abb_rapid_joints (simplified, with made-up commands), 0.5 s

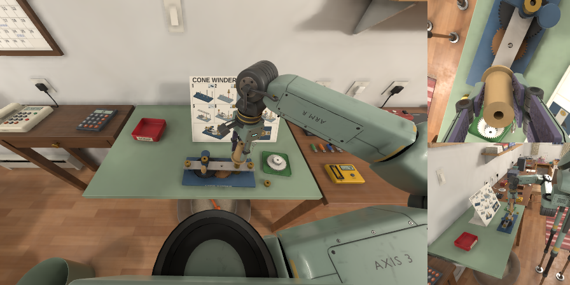R joints 86 106 -67 131 -63 95 -62, 537 -86 152, 0 0 -100, 93 37 0, 36. Torso joints 576. Base. Head 1 49. Camera 234 1 543, 66 1 -75, 1 -100 0
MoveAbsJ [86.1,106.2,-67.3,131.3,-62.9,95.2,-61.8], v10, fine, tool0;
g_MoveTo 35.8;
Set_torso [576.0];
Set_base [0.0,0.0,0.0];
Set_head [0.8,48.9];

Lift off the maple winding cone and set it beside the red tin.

MoveAbsJ [84.7,111.7,-60.3,125.3,-55.2,99.5,-61.1], v150, fine, tool0;
g_MoveTo 26.1;
